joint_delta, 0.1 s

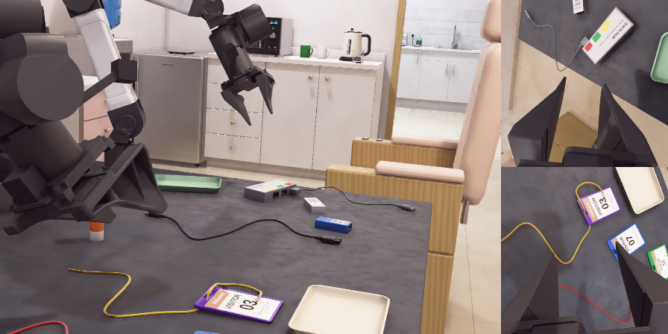R joints -34 -12 128 52 57 76, 335 -331 921, 46 35 -82, 87 -35 34, 75. L joints -15 -22 127 45 72 81, 353 281 944, 53 -18 -83, -84 -7 -53, 45. Camera 576 -951 1116, -18 96 -22, 98 20 6

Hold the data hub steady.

L515549446512484390500
